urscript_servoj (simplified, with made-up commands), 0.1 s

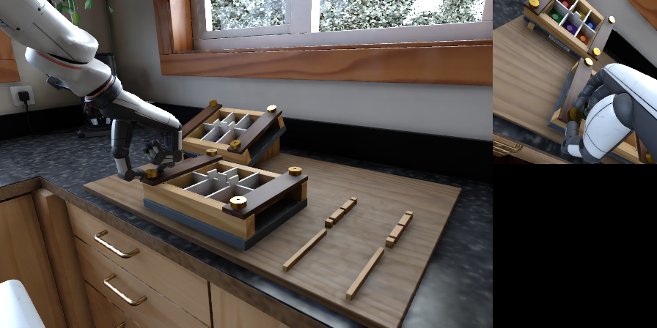R joints -37 -12 136 -51 36 57, 450 223 87, -1 -1 -100, 100 4 -1, 13, tips 24 42 154, 25 91 157, 8 62 105, -14 57 93, -30 56 85. Torso joints 520. Base. Camera 146 -382 334, 65 68 -33, 71 -70 -3
servoj([-0.6523, -0.2054, 2.3787, -0.8916, 0.6337, 0.9961])
rq_move(230)
set_thumb([0.024, 0.042, 0.154])
set_index([0.025, 0.091, 0.157])
set_middle([0.008, 0.062, 0.105])
set_ring([-0.014, 0.057, 0.093])
set_little([-0.030, 0.056, 0.085])
set_torso([0.520])
set_base([0.000, 0.000, 0.0000])

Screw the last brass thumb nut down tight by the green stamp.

servoj([-0.6260, -0.2220, 2.3936, -0.8321, 0.5701, 0.9125])
rq_move(241)
set_thumb([0.024, 0.046, 0.154])
set_index([0.025, 0.088, 0.156])
set_little([-0.030, 0.056, 0.084])
set_base([0.000, 0.000, -0.0001])
